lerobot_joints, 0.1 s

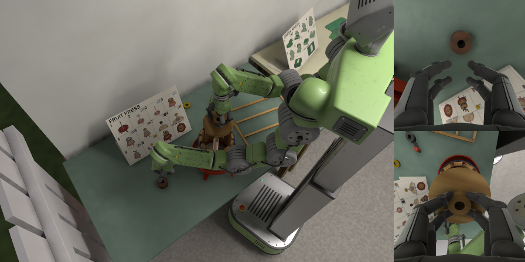R joints -52 9 86 22 107 163 -6, 373 182 310, 0 0 -100, -97 26 0, 20, tips 19 -17 146, 18 19 146, -18 18 145, -18 -17 146. L joints 33 3 37 58 47 -113 -142, 503 421 53, 17 -10 -98, 83 54 9, 30, tips 19 23 147, 18 -23 146, -18 -23 147, -18 23 147. Torso joints 781. Base. Camera 24 766 1220, 35 -44 -83, -78 -62 0
{"right_j1.pos": -52.3, "right_j2.pos": 8.9, "right_j3.pos": 86.4, "right_j4.pos": 22.4, "right_j5.pos": 107.3, "right_j6.pos": 162.6, "right_j7.pos": -5.7, "right_grip.pos": 16, "right_thumb_x.pos": 19.4, "right_thumb_y.pos": -17.1, "right_thumb_z.pos": 146.0, "right_index_x.pos": 18.4, "right_index_y.pos": 18.9, "right_index_z.pos": 145.6, "right_middle_x.pos": -18.4, "right_middle_y.pos": 17.9, "right_middle_z.pos": 145.2, "right_ring_x.pos": -18.4, "right_ring_y.pos": -17.0, "right_ring_z.pos": 145.6, "left_j1.pos": 33.1, "left_j2.pos": 2.6, "left_j3.pos": 37.3, "left_j4.pos": 58.3, "left_j5.pos": 47.4, "left_j6.pos": -113.2, "left_j7.pos": -142.3, "left_grip.pos": 23, "left_thumb_x.pos": 18.9, "left_thumb_y.pos": 22.9, "left_thumb_z.pos": 147.0, "left_index_x.pos": 18.4, "left_index_y.pos": -22.7, "left_index_z.pos": 146.3, "left_middle_x.pos": -18.4, "left_middle_y.pos": -23.0, "left_middle_z.pos": 146.8, "left_ring_x.pos": -18.4, "left_ring_y.pos": 22.8, "left_ring_z.pos": 146.7, "t1.pos": 780.8, "forward.pos": 0.0, "left.pos": 0.0, "turn_left.pos": 0.0}

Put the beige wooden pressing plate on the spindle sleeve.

{"right_j1.pos": -52.5, "right_j2.pos": 7.8, "right_j3.pos": 85.8, "right_j4.pos": 24.2, "right_j5.pos": 107.4, "right_j6.pos": 161.7, "right_j7.pos": -5.1, "right_grip.pos": 4, "right_thumb_x.pos": 17.8, "right_thumb_y.pos": -2.2, "right_thumb_z.pos": 140.0, "right_index_x.pos": 20.4, "right_index_y.pos": -1.1, "right_index_z.pos": 137.6, "right_middle_x.pos": -17.4, "right_middle_y.pos": -1.2, "right_middle_z.pos": 137.2, "right_ring_x.pos": -16.9, "right_ring_y.pos": 1.0, "right_ring_z.pos": 137.7, "left_j1.pos": 33.1, "left_j2.pos": 2.7, "left_j3.pos": 37.2, "left_j4.pos": 58.3, "left_j5.pos": 47.3, "left_j6.pos": -113.1, "left_j7.pos": -142.3, "left_grip.pos": 24, "left_thumb_x.pos": 18.9, "left_thumb_y.pos": 22.9, "left_thumb_z.pos": 147.0, "left_index_x.pos": 18.4, "left_index_y.pos": -23.3, "left_index_z.pos": 147.1, "left_middle_x.pos": -18.4, "left_middle_y.pos": -22.3, "left_middle_z.pos": 146.6, "left_ring_x.pos": -18.4, "left_ring_y.pos": 22.8, "left_ring_z.pos": 146.6, "t1.pos": 780.8, "forward.pos": 0.1, "left.pos": -0.1, "turn_left.pos": 0.0}
